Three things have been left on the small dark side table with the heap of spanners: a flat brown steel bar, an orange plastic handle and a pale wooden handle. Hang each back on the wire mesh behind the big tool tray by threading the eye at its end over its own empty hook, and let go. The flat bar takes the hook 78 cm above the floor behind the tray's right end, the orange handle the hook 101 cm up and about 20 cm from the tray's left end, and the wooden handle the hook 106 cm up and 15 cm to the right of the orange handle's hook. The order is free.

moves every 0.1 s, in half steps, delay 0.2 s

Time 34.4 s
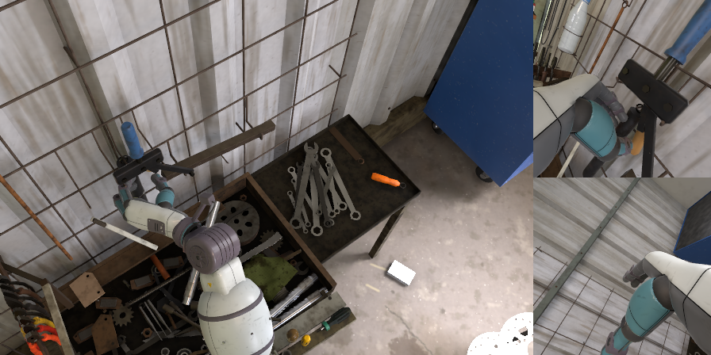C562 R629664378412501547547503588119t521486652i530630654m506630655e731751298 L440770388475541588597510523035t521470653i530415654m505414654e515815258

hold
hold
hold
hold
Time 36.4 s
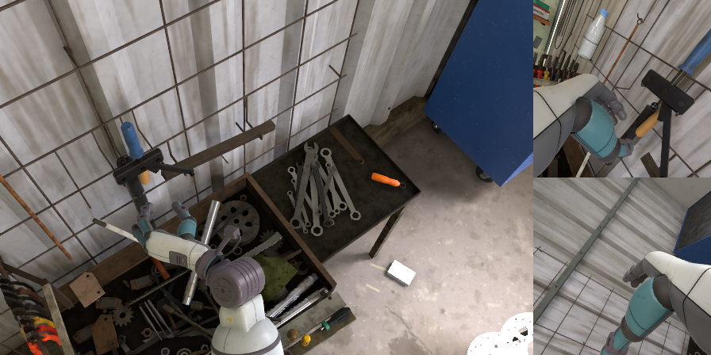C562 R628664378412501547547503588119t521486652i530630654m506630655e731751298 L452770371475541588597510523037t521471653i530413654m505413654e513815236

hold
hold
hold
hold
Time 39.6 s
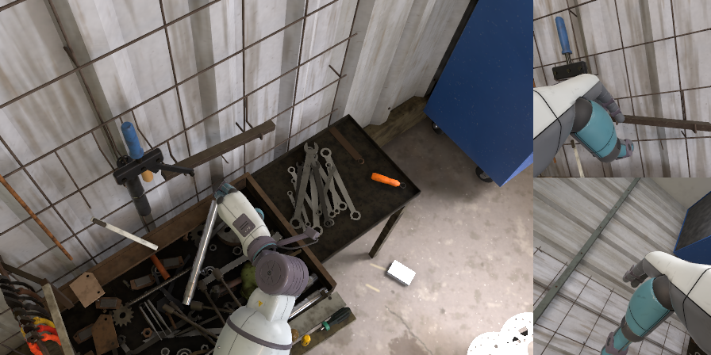C562 R628664378412501547547503588119t521486652i530630654m506630655e731751298 L494781385485575565566556451022t521473653i523416655m509446592e476798239

L567522529478524521500t500498500i499500500m500500501e471476560
L570526532477524523500t500490498i501510498m500500497e479482566
L575530535477524523500t500499500i500499500m500500501e489484572
L580534538475524522500m500500501
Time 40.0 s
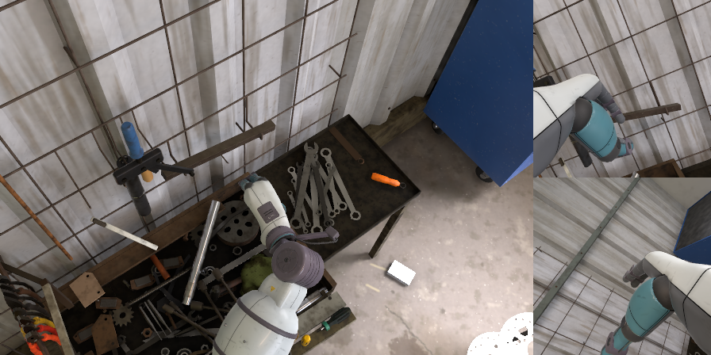C562 R628664378412501547547503588119t521486652i530630654m506630655e731751298 L505785390482580557550557435017t522469653i523418654m509446593e471794248

L584538541475524522500t500503501
L585540542478524521500
L587540543478524521500
L589542544478524521500e532500583
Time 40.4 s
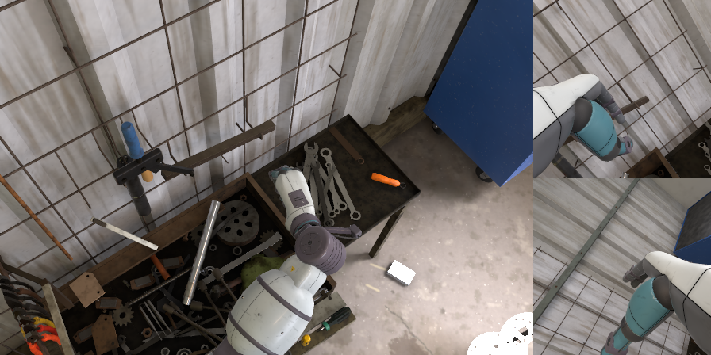C562 R628664378412501547547503588119t521486652i530630654m506630655e731751298 L521792397476585547529552420016t522468653i523417654m509446593e472793263

L589542544477524523500
L590544545478524521500
L595548546476524520500
L595552549479522520500
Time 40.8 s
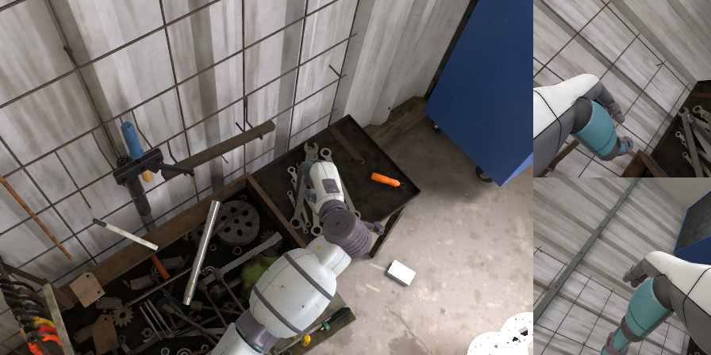C562 R628664378412501547547503588119t521486652i530630654m506630655e731751298 L540802406467587537504540409016t522468653i523417654m509446593e482794284

L595554549481520516500e569504572
L592558549485516514500e571504566
L590560553488514511500
L588564551489512509500
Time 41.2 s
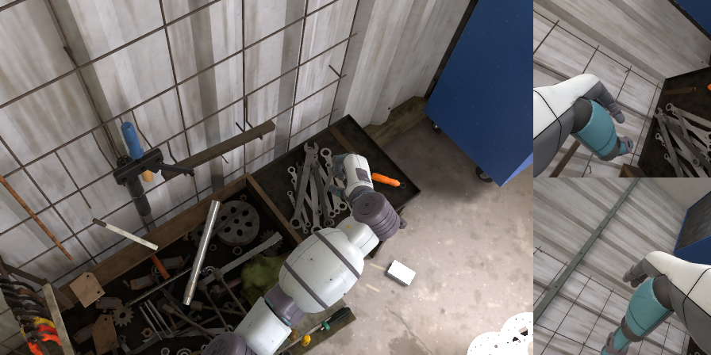C562 R628664378412501547547503588119t521486652i530630654m506630655e731751298 L557811414460587531488528405016t522468653i523417654m509446593e493795295

L588564551492510509500
L588564551492510509500
L588566551493510507500
L587564550493510507500e584490548
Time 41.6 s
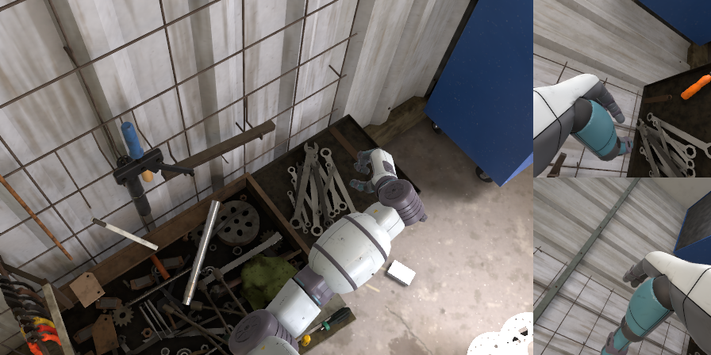C562 R628664378412501547547503588119t521486652i530630654m506630655e731751298 L577825425454585526477517404016t522468653i523417654m509446593e514796309

L588566549493512507500
L581568548493510507500
L571574544494508505500
L552574538
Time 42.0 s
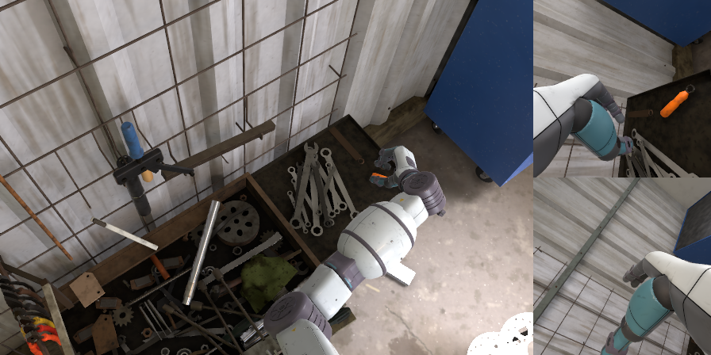C562 R628664378412501547547503588119t521486652i530630654m506630655e731751298 L595838435450583525469510405016t522468653i523417654m509446593e533793318

L534568528
L518558520
L511544512
L507526507
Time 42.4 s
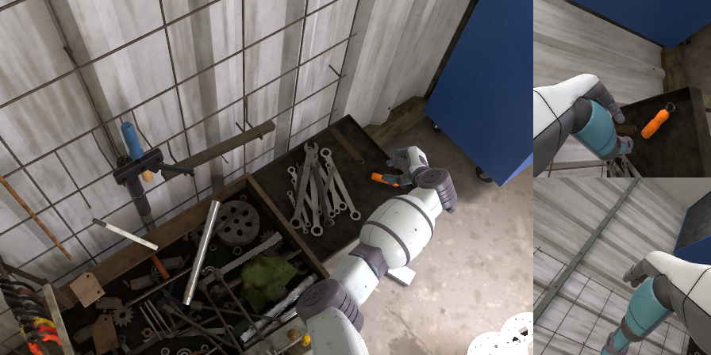C562 R629664378412501547547503588119t521486652i530630654m506630655e731751298 L604852442448582524467506406016t522468653i523417654m509446593e546791322

L503512502
hold
hold
hold
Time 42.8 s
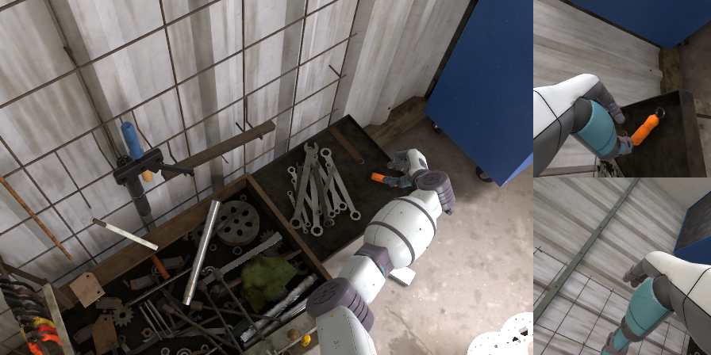C562 R629664378412501547547503588119t521486652i530630654m506630655e731751298 L606857443449583524467507406016t522468653i523417654m509446593e548791322

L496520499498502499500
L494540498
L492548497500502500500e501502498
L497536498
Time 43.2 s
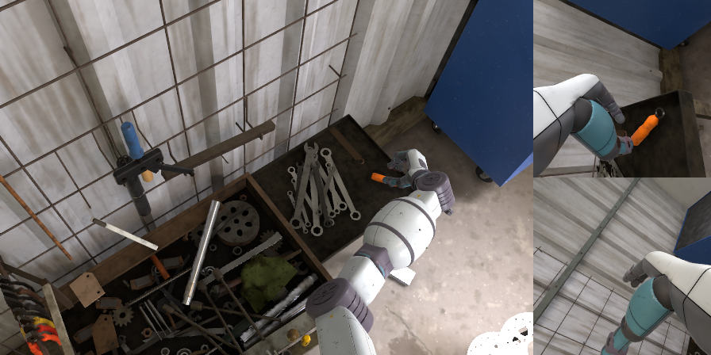C562 R628664378412501547547503588119t521486652i530630654m506630655e731751298 L606858443450583524466507406016t522468653i523417654m509446593e548791322

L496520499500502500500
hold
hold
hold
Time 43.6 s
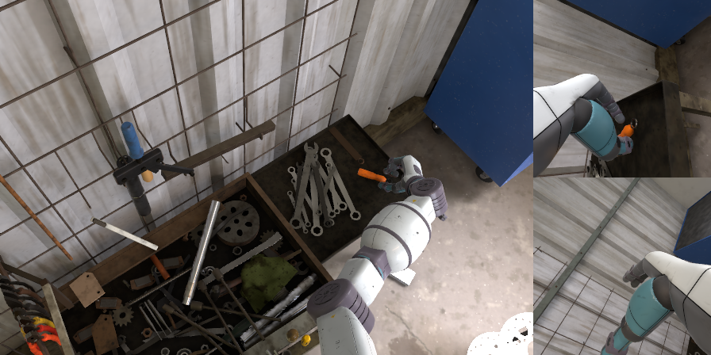C562 R628664378412501547547503588119t521486652i530630654m506630655e731751298 L604866443450583525465507407016t522468653i523417654m509446593e548791321

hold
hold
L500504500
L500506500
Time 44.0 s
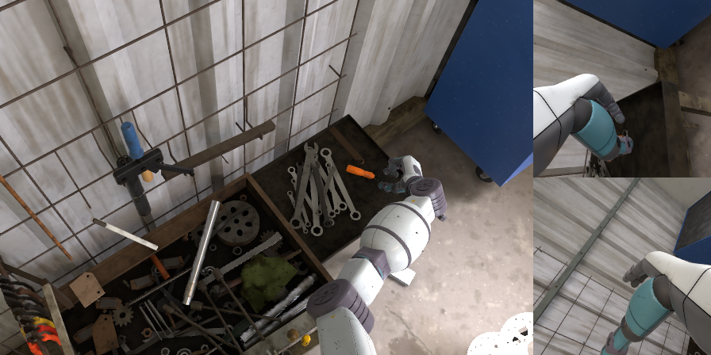C562 R629664378412501547547503588119t521486652i530630654m506630655e731751298 L604866443450583525465507407016t522468653i523417654m509446593e548791321

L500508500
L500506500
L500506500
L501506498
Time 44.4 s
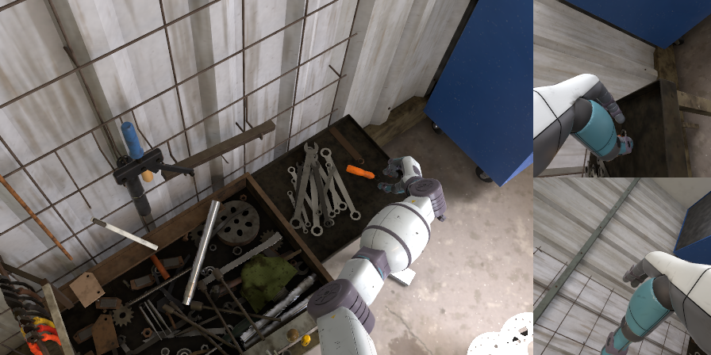C562 R629664378412501547547503588119t521486652i530630654m506630655e731751298 L604867443450583525465507407016t522468653i523417654m509446593e549791321

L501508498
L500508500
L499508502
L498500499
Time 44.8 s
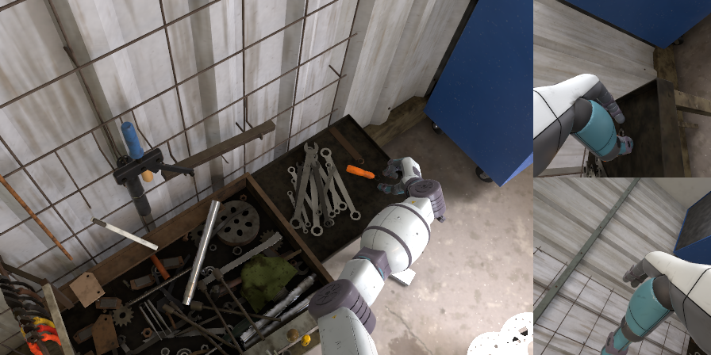C562 R628664378412501547547503588119t521486652i530630654m506630655e731751298 L604868442450583525465507407016t522468653i523417654m509446593e549791321

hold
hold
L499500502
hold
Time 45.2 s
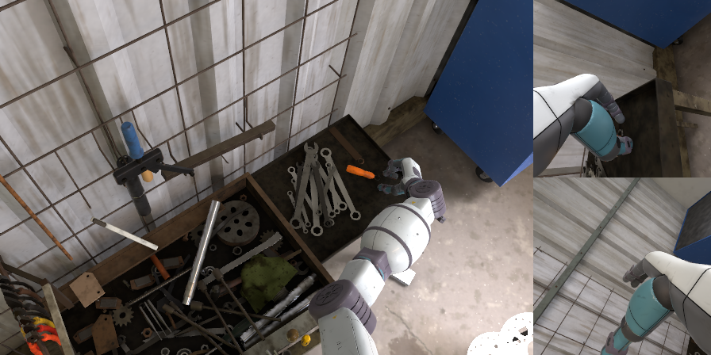C562 R629664378412501547547503588119t521486652i530630654m506630655e731751298 L604868442450583525465507407016t521468653i523417654m509446593e549791321

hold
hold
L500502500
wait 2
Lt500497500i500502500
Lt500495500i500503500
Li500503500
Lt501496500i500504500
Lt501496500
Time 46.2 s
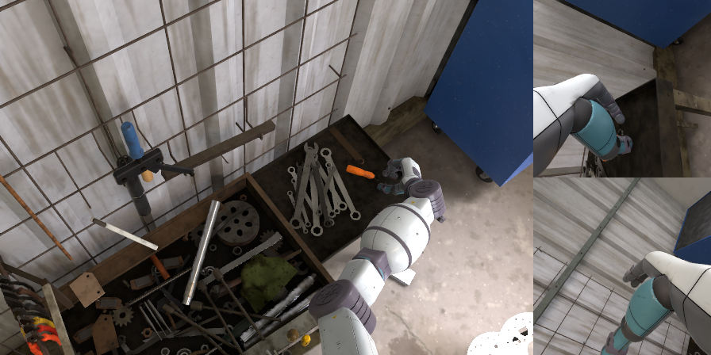C562 R628664378412501547547503588119t521486652i530630654m506630655e731751298 L604868442450583525465507407012t521464653i523419654m509446593e549791321

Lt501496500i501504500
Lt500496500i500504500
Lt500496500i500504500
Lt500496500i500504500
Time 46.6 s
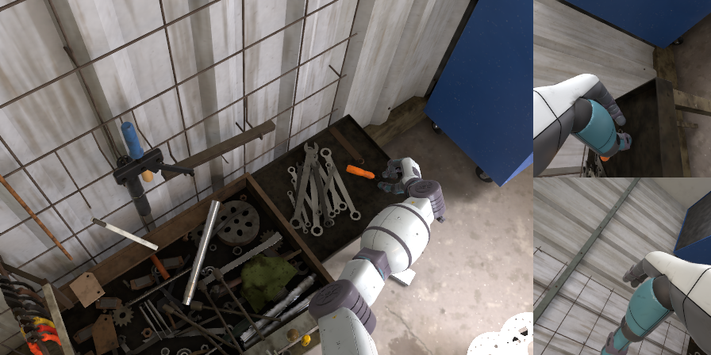C562 R629664378412501547547503588119t521486652i530630654m506630655e731751298 L604868442450583525465507407006t521461653i524423655m509446593e549791321

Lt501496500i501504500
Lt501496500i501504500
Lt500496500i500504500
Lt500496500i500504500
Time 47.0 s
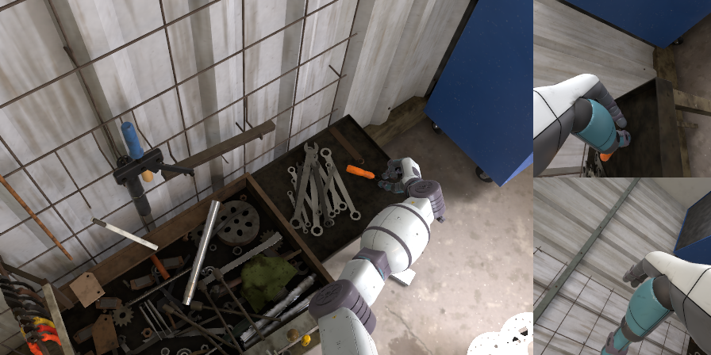C562 R629664378412501547547503588119t521486652i530630654m506630655e731751298 L604868442450583525465507407000t521455653i524428655m509446593e549791321

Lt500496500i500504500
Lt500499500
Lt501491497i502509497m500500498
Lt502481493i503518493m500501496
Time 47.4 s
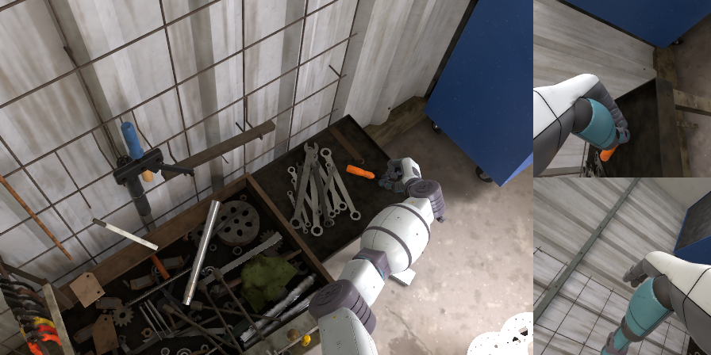C562 R629664378412501547547503588119t521486652i530630654m506630655e731751298 L604868442450583525465507407000t521451653i525432655m509446593e549791321

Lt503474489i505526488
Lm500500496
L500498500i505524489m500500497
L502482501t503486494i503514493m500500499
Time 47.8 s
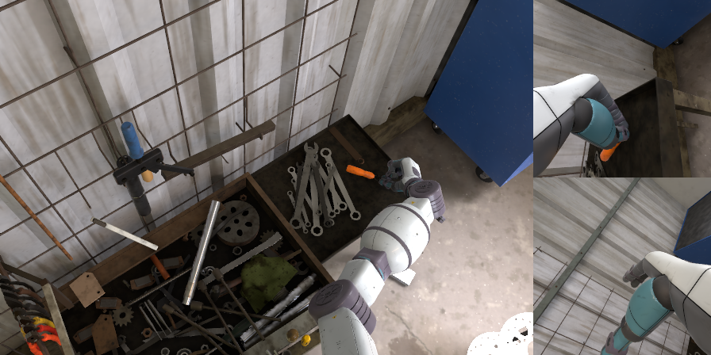C562 R629664378412501547547503588119t521486652i530630654m506630655e731751298 L604868442450583525465507407000t521449652i525435654m509446589e549791321

L500464500t501507499i500494499m500500503
L488452504t501517501i498484501m500499506
L469458510t500521501i497480501
L446470519i498485501
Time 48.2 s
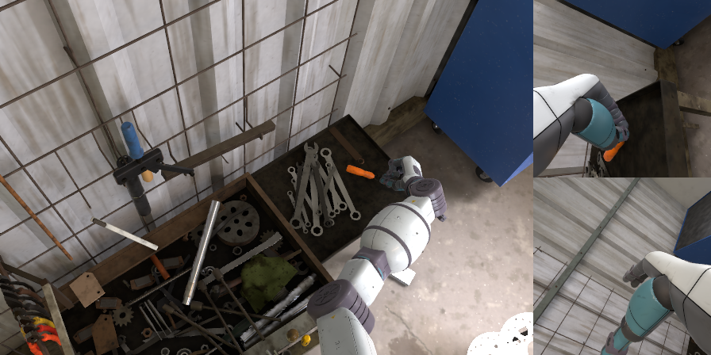C562 R629664378412501547547503588119t521486652i530630654m506630655e731751298 L604863442450583525465507407000t521451651i525432653m509446589e547792321

L434484522t500507500
L432492524502500501500i499498500
L442496521
L455496515t500499500
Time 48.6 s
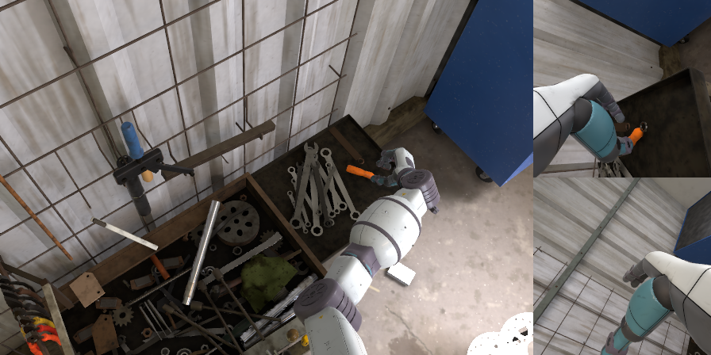C562 R629664378412501547547503588119t521486652i530630654m506630655e731751298 L594858446450583525465507407020t521470653i523414655m509445593e538791322

L469496510e477492506
L482498505
hold
hold
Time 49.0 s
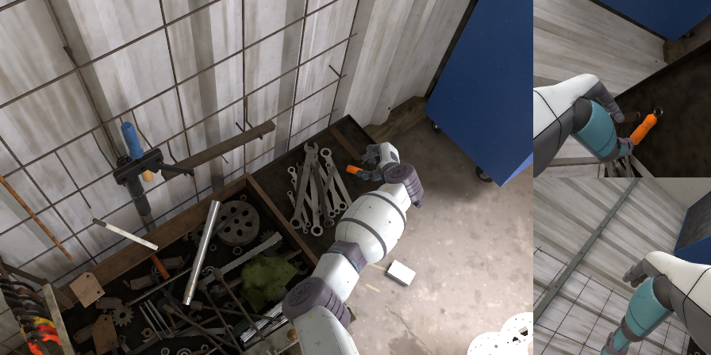C562 R628664378412501547547503588119t521486652i530630654m506630655e731751298 L586857449450583525465507407019t521469653i522414655m509445593e535790322

hold
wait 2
L499514502t500501500i500499500
L499528502t500497500i500503500m500500499
L499538502500498500500t500500501i500500501m500501500
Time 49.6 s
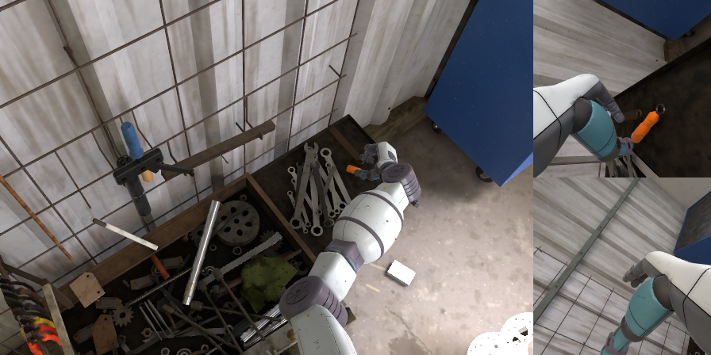C562 R628664378412501547547503588119t521486652i530630654m506630655e731751298 L585857449450583525465507407019t521469653i522414655m509445593e534790322

L501534503500498500500t500499500i500501500
L499530502t500493499i501507499m500500498
L500522500t500499500i500501500m500499500
L501512498i500498500m500500501
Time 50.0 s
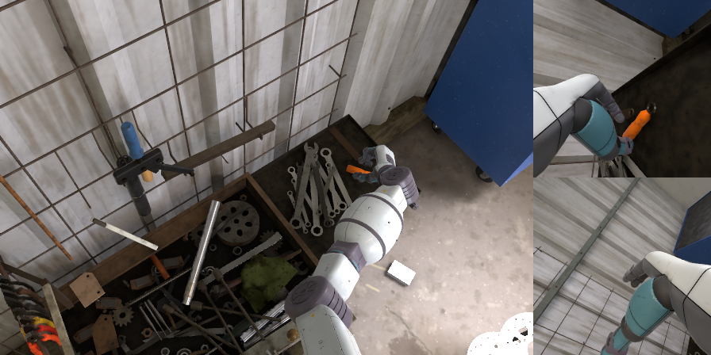C562 R629664378412501547547503588119t521486652i530630654m506630655e731751298 L585864450449583525466507406017t522468653i523415655m509446593e538790323

L500504500
hold
hold
hold
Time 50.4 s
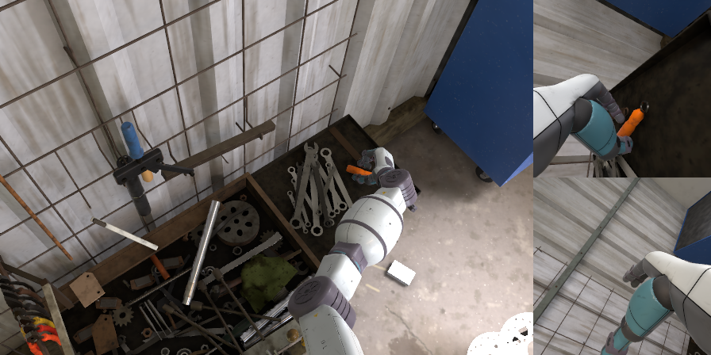C562 R629664378412501547547503588119t521486652i530630654m506630655e731751298 L585867450449583525466507406016t521467653i523415655m509446593e538790322

L500502500
L500504500
L500506500
L500508500
L500508500
L500508500
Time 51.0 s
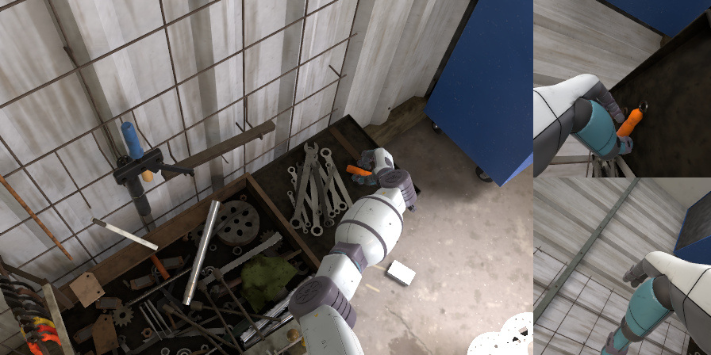C562 R629664378412501547547503588119t521486652i530630654m506630655e731751298 L585867450449583525466507406016t521467653i523415655m509446593e539790322

L497508501
L500500500
L497500501
Lt502501500
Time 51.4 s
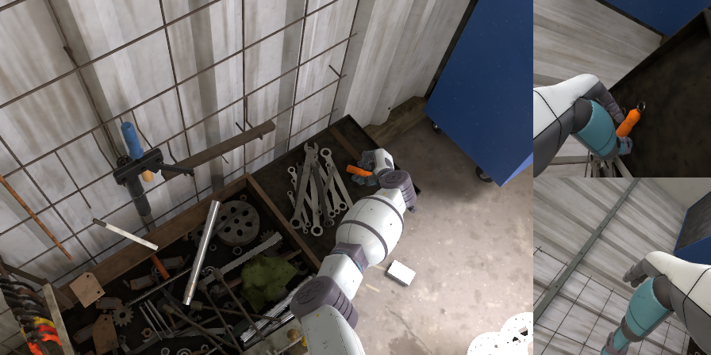C562 R629664378412501547547503588119t521486652i530630654m506630655e731751298 L585868450449583525466507406016t520467653i523415655m509446593e540790323

Lt501501500
hold
hold
hold
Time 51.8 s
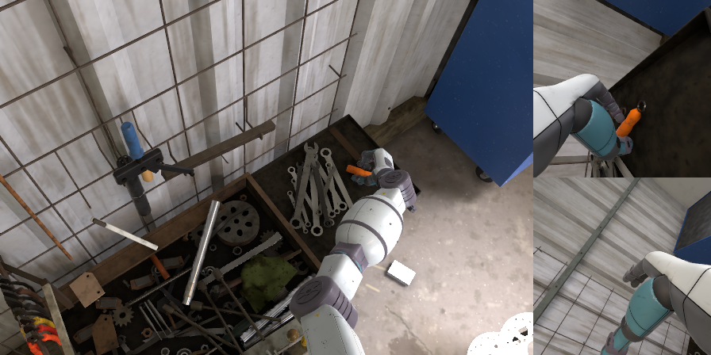C562 R628664378412501547547503588119t521486652i530630654m506630655e731751298 L585868450449583525466507406016t521467653i523415655m509446593e539790323

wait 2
Lt501498500i500502500
Lt500496500i500504500
hold
Lt500496500i500504500
Lt500497500i500504500
Lt501497500i501504500
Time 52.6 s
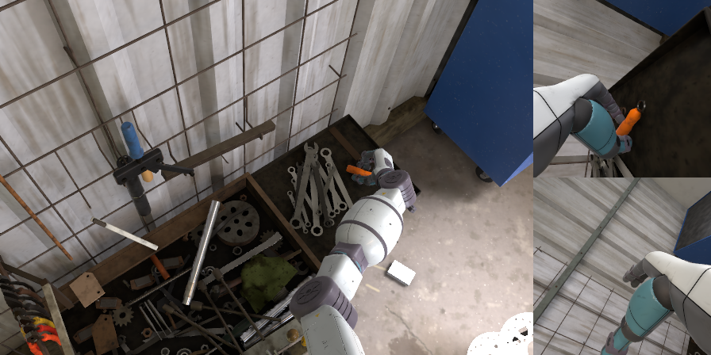C562 R629664378412501547547503588119t521486652i530630654m506630655e731751298 L585868450449583525466507406012t521464653i523419655m509446593e539790322

Lt501497500i501504500
Lt501496500i500499500
Lt501497499i500504499
Lt502489497i502513496m500500497
Lt502482494i503522493m500501496
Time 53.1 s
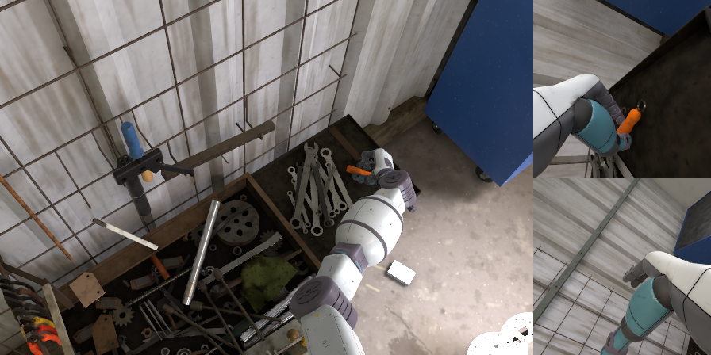C562 R629664378412501547547503588119t521486652i530630654m506630655e731751298 L585868450449583525466507406006t521461653i523421655m509446593e539790322

Lt502480493i504522492m500501496
Lt502479493m500500496
Lm500500496
Lm500500496
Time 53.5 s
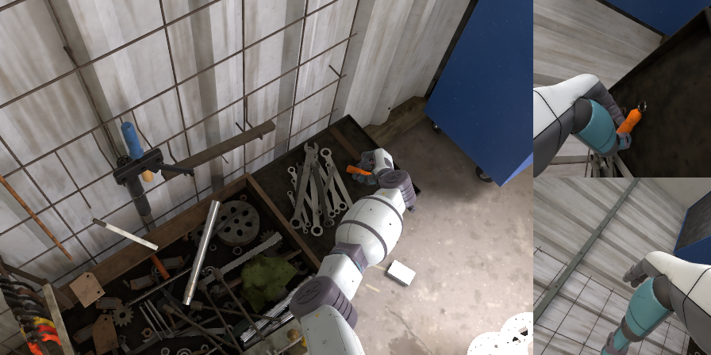C562 R629664378412501547547503588119t521486652i530630654m506630655e731751298 L585868450449583525466507406004t521460653i524424654m509447589e539790322

Lm500500496
hold
L498498499m500500496
L497478498
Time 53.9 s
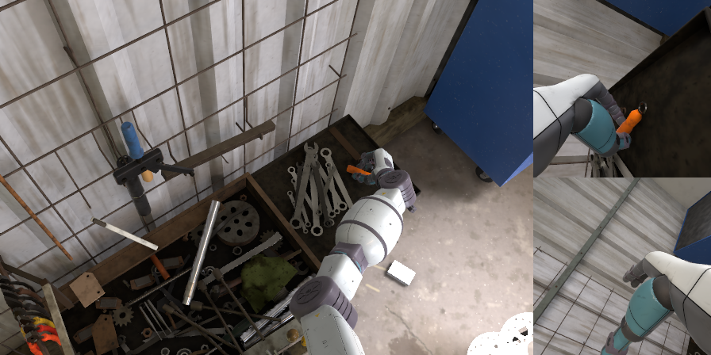C562 R629664378412501547547503588119t521486652i530630654m506630655e731751298 L585868450449583525466507406004t520460653i525425654m509446583e539790322

L493452495
L487422491501498498500t504480493m500498498
L476412481502494497500
L452418467507486493500
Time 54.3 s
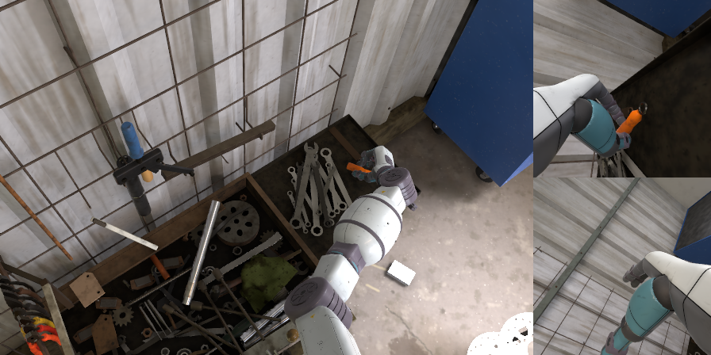C562 R629664378412501547547503588119t521486652i530630654m506630655e731751298 L584862449450583525466508406004t520460653i525425654m509446580e536790322

L431434452515478489500e419520452
L414450441517474485500e415526436
L408454439520472485500e420526430
L408460436520470485500e429526427
